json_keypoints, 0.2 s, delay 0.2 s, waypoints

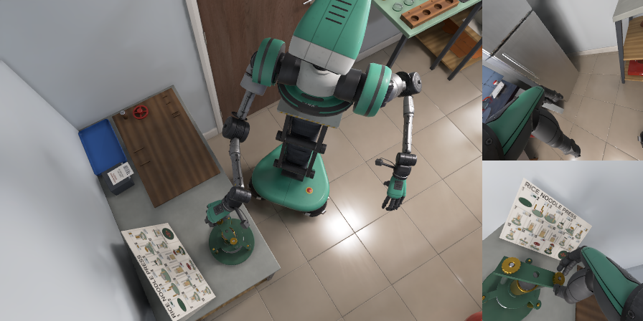R 618 -204 281, 0 -2 -100, 65 -76 1, 25, tips 14 26 124, 24 66 125, 6 65 124, -10 42 56, -22 41 51. L 226 442 120, -1 -1 -100, -98 -18 2, 96, tips 15 12 123, 21 -101 126, 4 -106 126, -13 -107 122, -28 -104 102. Base. Camera 837 48 1609, -35 -18 -92, -35 94 -5
{"right": {"points": [617.8, -202.2, 401.4, 603.7, -187.0, 281.2, 632.5, -221.0, 281.7], "thumb": [14.2, 25.9, 124.5], "index": [23.5, 65.7, 124.9], "middle": [5.8, 65.0, 124.4], "ring": [-10.1, 41.8, 56.3], "little": [-22.4, 41.1, 50.8]}, "left": {"points": [227.7, 442.7, 240.3, 168.9, 431.3, 121.3, 283.0, 452.1, 119.5], "thumb": [15.0, 11.9, 123.1], "index": [21.2, -101.1, 125.7], "middle": [3.6, -106.0, 125.7], "ring": [-12.6, -107.2, 121.9], "little": [-27.9, -104.1, 102.4]}, "base": [0.0, 0.0, 0.000]}

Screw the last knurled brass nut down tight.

{"right": {"points": [617.9, -203.3, 401.5, 592.9, -202.2, 281.4, 643.3, -205.7, 281.5], "thumb": [13.7, 22.9, 123.9], "index": [23.5, 68.6, 124.8], "middle": [5.8, 69.4, 124.4], "ring": [-10.2, 41.8, 57.7], "little": [-22.2, 41.0, 52.3]}, "left": {"points": [227.4, 441.4, 241.1, 169.2, 430.1, 121.8, 283.3, 450.9, 120.4], "thumb": [15.0, 12.0, 123.5], "index": [21.3, -104.9, 124.7], "middle": [3.7, -106.2, 125.7], "little": [-27.8, -104.4, 102.5]}, "base": [-0.2, 0.1, 0.000]}
